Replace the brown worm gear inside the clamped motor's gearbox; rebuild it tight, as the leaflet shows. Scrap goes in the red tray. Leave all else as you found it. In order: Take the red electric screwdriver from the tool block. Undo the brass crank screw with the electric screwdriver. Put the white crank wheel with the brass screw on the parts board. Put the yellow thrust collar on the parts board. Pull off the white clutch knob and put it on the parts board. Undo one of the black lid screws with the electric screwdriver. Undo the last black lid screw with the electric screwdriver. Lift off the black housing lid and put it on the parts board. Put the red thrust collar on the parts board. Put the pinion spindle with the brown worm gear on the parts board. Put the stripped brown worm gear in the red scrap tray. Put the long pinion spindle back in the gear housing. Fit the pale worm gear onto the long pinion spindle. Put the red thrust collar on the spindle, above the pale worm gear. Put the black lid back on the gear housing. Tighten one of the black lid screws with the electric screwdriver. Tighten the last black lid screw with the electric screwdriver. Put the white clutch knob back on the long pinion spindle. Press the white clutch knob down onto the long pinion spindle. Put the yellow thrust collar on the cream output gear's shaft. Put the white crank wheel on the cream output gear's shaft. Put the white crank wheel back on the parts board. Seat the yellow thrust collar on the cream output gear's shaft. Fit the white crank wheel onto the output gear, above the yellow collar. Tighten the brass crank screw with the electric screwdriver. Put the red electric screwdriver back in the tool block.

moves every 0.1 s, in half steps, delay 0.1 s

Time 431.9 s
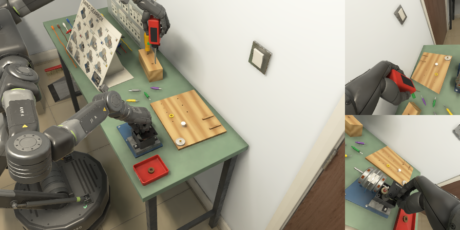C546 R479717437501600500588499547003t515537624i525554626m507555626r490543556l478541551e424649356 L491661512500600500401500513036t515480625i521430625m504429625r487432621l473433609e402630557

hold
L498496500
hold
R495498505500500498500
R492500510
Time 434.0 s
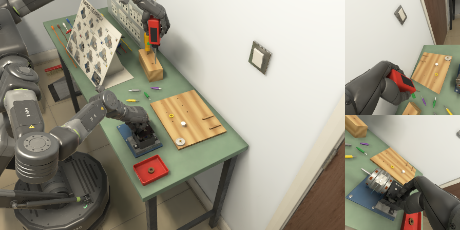C546 R476721442503600501588497548003t515537624i524554625m506555626r490543556l478541551e427652358 L492661512500600500401500512036t515480625i521430625m504429625r487432621l473433609e402630557

hold
hold
R502500502493500505500
R505502505488502512500
R507502507487502517500
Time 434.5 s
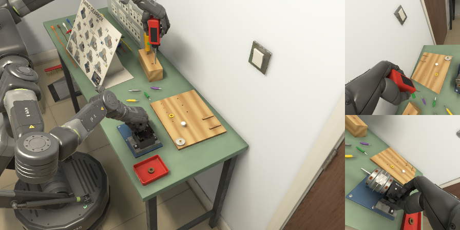C546 R476721441502600500588498548003t515537624i524554625m506555626r490543556l478541551e428652358 L491661512500600500401500512036t515480625i521430625m504429625r487432621l473433609e402630557

R505500505490500514500
R503500504493500507500
R498500502496500503500
R494500501
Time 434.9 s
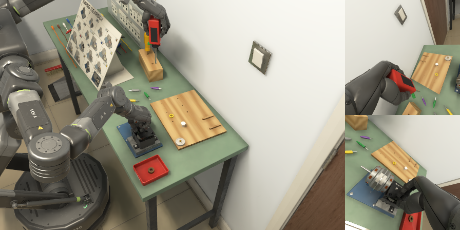C546 R478722442493599493588510547003t515537624i524554625m506555626r490543556l478541551e433656361 L492661512500600500401500512036t515480625i521430625m504429625r487432621l473433609e402630557

R494500499
R494500499
hold
R496498499
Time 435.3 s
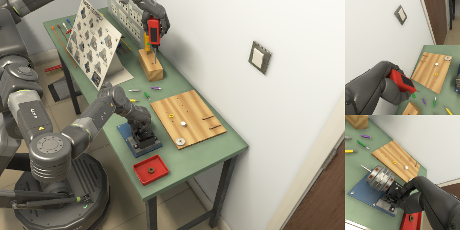C546 R477722442492599492588510547003t515537624i524554625m506555626r490543556l478541551e433657361 L492661512500600500401500512036t515480625i521430625m504429625r487432621l473433609e402630557

R496498499
R494498499
hold
R496500501
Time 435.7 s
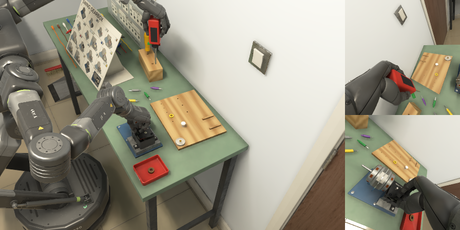C546 R477723442492599492588510547003t515537624i524554625m506555626r490543556l478541551e433656361 L492661512500600500401500512036t515480625i521430625m504429625r487432621l473433609e402630557

R498502500502500498500
R498502498504500491500
R495502497509500484500
R489504498512500479500
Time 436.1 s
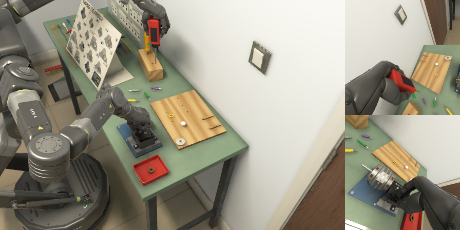C546 R477723442495600493588508547003t515537624i524554625m506555626r490543556l478541551e432656360 L492661512500600500401500512036t515480625i521430625m504429625r487432621l473433609e402630557

R488504500512500479500
R490504502509500484500
R494502501506500491500
hold
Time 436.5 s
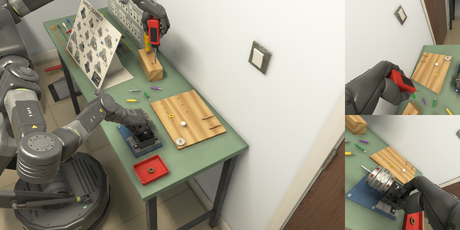C546 R476724441507600501588493547003t515537624i524554625m506555626r490543556l478541551e428652358 L491661512500600500401500512036t515480625i521430625m504429625r487432621l473433609e402630557

hold
hold
R498500502
hold
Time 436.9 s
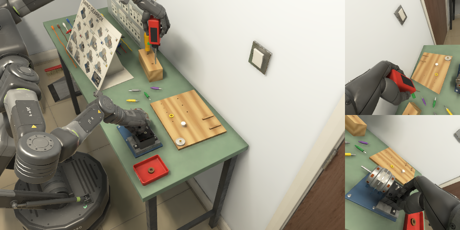C546 R476725442509600502588491547003t515536624i524554625m506554625r490543556l478541551e427652358 L492661512500600500401500512036t515480625i521430625m504429625r487432621l473433609e402630557

R496502501
hold
R496500499
R496498499
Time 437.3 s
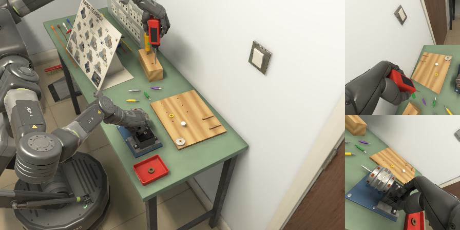C546 R476725442509600502588491547003t515536624i524554625m506554625r490543556l478541551e428652358 L492661512500600500401500512036t515480625i521430625m504429625r487432621l473433609e402630557

R496500501
hold
hold
R500498502
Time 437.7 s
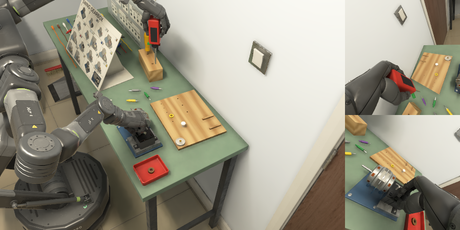C546 R475726441509600502588491547003t515536624i524554625m506554625r490543556l478541551e428652358 L492661512500600500401500512036t515480625i521430625m504429625r487432621l473433609e402630557

R503498504
hold
R501496504
R501496504
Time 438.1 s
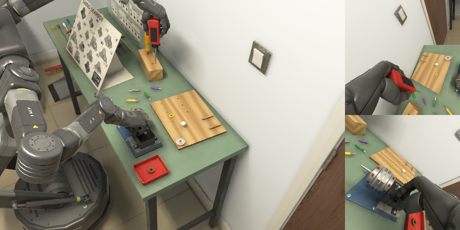C546 R476726442509600502588491547003t515536624i524554625m506554625r490543556l478541551e428653358 L492661512500600500401500512036t515480625i521430625m504429625r487432621l473433609e402630557

hold
R498498502
hold
R496498501
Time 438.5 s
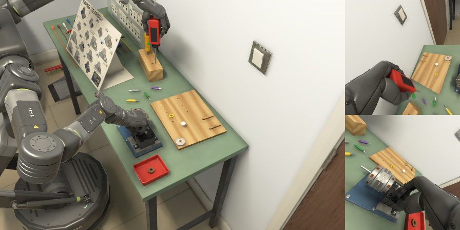C546 R477726442509600502588491547003t515536624i524554625m506554625r490543556l478541551e428653358 L492661512500600500401500512036t515480625i521430625m504429625r487432621l473433609e402630557

R494498499
R493498497
R493498497
R494498499
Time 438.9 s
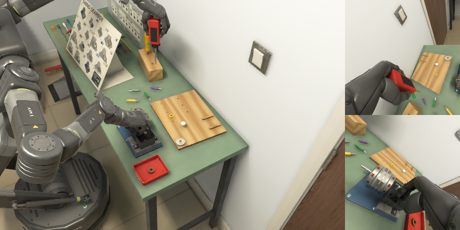C546 R476726442509600502588491547003t515536624i524554625m506554625r490543556l478541551e428653358 L492661512500600500401500512036t515480625i521430625m504429625r487432621l473433609e402630557

R494498499
hold
R498498500
R500498502
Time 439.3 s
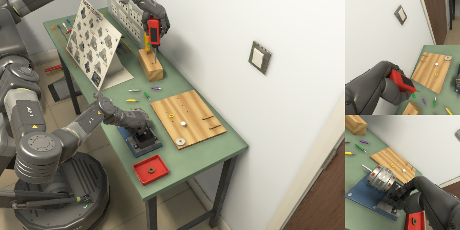C546 R475726441509600502588491547003t515536624i524554625m506554625r490543556l478541551e428652358 L492661512500600500401500512036t515480625i521430625m504429625r487432621l473433609e402630557

R501498504
R501498504t502511497i498494498
R501498504
hold
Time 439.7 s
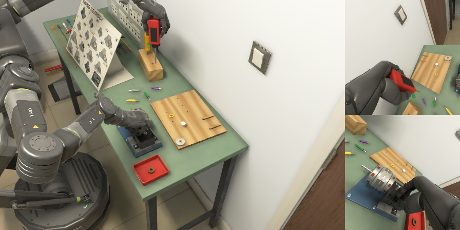C546 R476726442509600502588491547003t515536625i524554625m506554625r490543556l478541551e428653358 L492661512500600500401500512036t515480625i521430625m504429625r487432621l473433609e402630557

hold
hold
R496498501
hold
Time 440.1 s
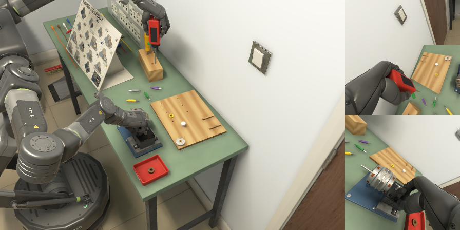C546 R476726442509600502588491547003t515536625i524554626m506554625r490543556l478541551e428653358 L492661512500600500401500512036t515480625i521430625m504429625r487432621l473433609e402630557

hold
hold
hold
hold
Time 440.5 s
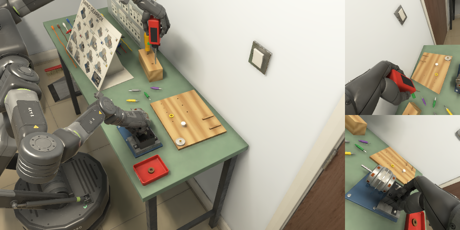C546 R476727442509600502588491547003t515536625i524554626m506554626r490543556l478541551e428653358 L492661512500600500401500512036t515480625i521430625m504429625r487432621l473433609e402630557

hold
R498498502500500502500
hold
hold
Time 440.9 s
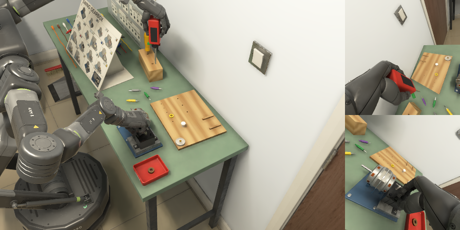C546 R476727442508600502588492547003t515536625i524554626m506554626r490543556l478541551e428653358 L492661512500600500401500512036t515480625i521430625m504429625r487432621l473433609e402630557

hold
R496496501500498498500
R496496501499494496500
R496496503497494494500
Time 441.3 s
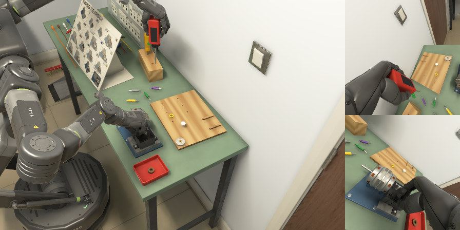C546 R476726442508600503587491548003t515536625i524554626m506554626r490543556l478541551e428653358 L492661512500600500401500512036t515480625i521430625m504429625r487432621l473433609e402630557

R496496503497496494500
R496496503499496494500
hold
hold
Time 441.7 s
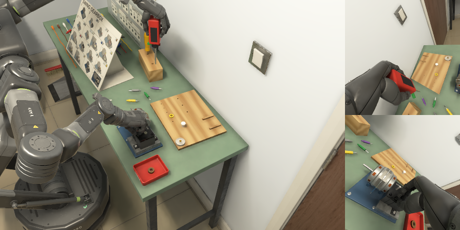C546 R476726442512599502585489551003t515536625i524554626m506554625r490543556l478541551e428653358 L492661512500600500401500512036t515480625i521430625m504429625r487432621l473433609e402630557

R498496502500500502500
R498496500501502504500
hold
R496498501500504502500
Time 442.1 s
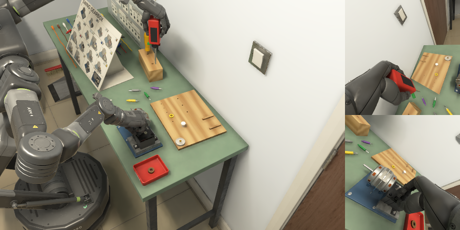C546 R476726442510599502586490550003t515536625i524554626m506554625r490543556l478541551e428652358 L492661512500600500401500512036t515480625i521430625m504429625r487432621l473433609e402630557

R496498501500504500500
R496498501500504500500
R496498499500504500500t501511497i499494498m500496499
R496498501500504500500
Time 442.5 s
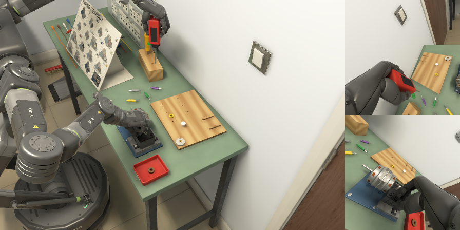C546 R476726442510599502587490548003t515536625i524554626m506554625r490543556l478541551e428653358 L492661512500600500401500512036t515480625i521430625m504429625r487432621l473433609e402630557

hold
hold
hold
R498496502500496502500 Lt502462486m500513495
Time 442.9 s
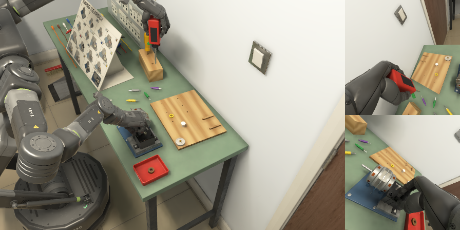C546 R476726442510599502588490547003t515537625i524554626m507554626r490543556l478541551e428653358 L492661512500600500401500512036t515480625i521430625m504429625r487432621l473433609e402630557

R500496502
R500498502502494500500
R500498502502494500500
hold
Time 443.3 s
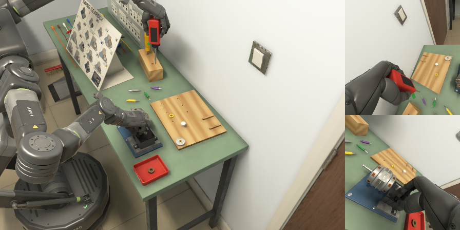C546 R476726442509600503586491550003t515537625i524554626m507554626r490543556l478541551e428652358 L492661512500600500401500512036t515480624i521430625m504429625r487432621l473433609e402630557

hold
R498498502500502502500
R496498501
R496498501500502502500
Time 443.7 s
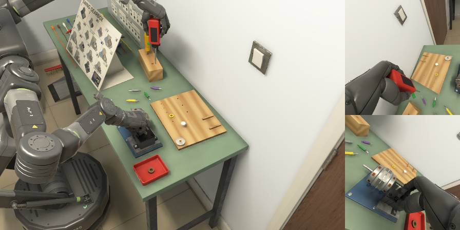C546 R476726442508600503586491550003t515536625i524554626m507554626r490543556l478541551e428652358 L492661512500600500401500512036t515480624i521430625m504429625r487432621l473433609e402630557

R496498501500502502500
hold
hold
hold
R496498501500498498500
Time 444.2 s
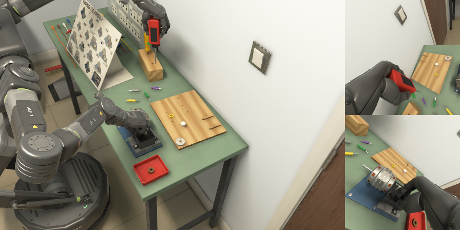C546 R476726442507600503587492549003t515536625i524554626m507554626r490543556l478541551e428652358 L492661512500600500401500512036t515480624i521430625m504429625r487432621l473433609e402630557

R496500501501494496500
R496502501
R498502500500498498500
hold
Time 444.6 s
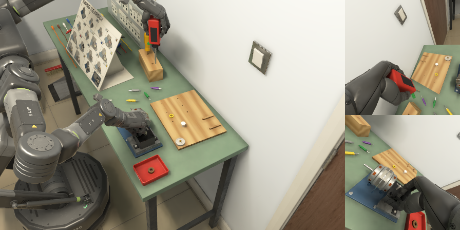C546 R476727442509600504585491551003t515536625i524554626m507554626r490543556l478541551e427652358 L492661512500600500401500512036t515480624i521430625m504429625r487432621l473433609e402630557

R498500500
hold
hold
hold
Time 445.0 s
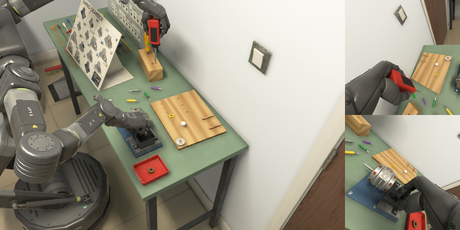C546 R476727442509600503585491551003t515537625i524554626m507554626r490543556l478541551e427652358 L492661512500600500401500512036t515480624i521430625m504429625r487432621l473433609e402630557

hold
hold
R498500502t502511496m499496497
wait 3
Rt502509498i499496499m500497499
Rt501503500i500499500m500499500
Rt500499500i500501500m500501500
Rt500499500i500501500m500501500
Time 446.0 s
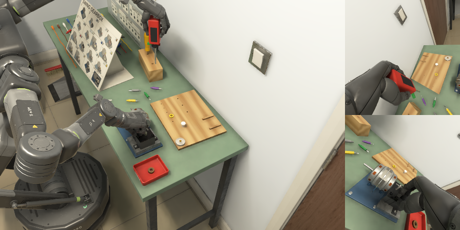C546 R476727442509600503585491551004t515536625i524554626m506555626r490543556l478541551e428652358 L491661512500600500401500512036t515480624i521430625m504429625r487432621l473433609e402630557

Rt500498499i500502499m500502499
Rt500498500i500503500m500503500
Rt500495500i500508500m500506500r500499501l500499501
Rt500496500i500509500r500499502l500499504
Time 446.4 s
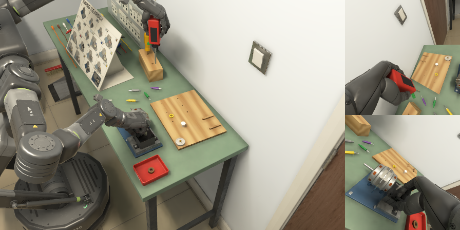C546 R476728442509600503585491551008t515534625i524556625m506557625r490543556l478541551e428652358 L492661512500600500401500512036t515480624i521430625m504429625r487432621l473433609e402630557

Rt500499500i500508500m500504500r500498506l500499503 Lt501462487
Ri499503500r500499504l501499506
R498498500i500499500m500502500r500497504l501499504
Rr500498503l501499504
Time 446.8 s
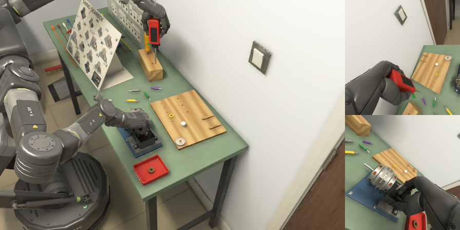C546 R476728442509600503585491551016t515531625i524565626m506561625r490541561l478540556e428652358 L491661512500600500401500512036t515480624i521430625m504429625r487432621l473433609e402630557

Ri500498500r500499503
Rm500502501r500500502
R498496500r500500502l500500501
R498486500i500499500r500500502
R498474502
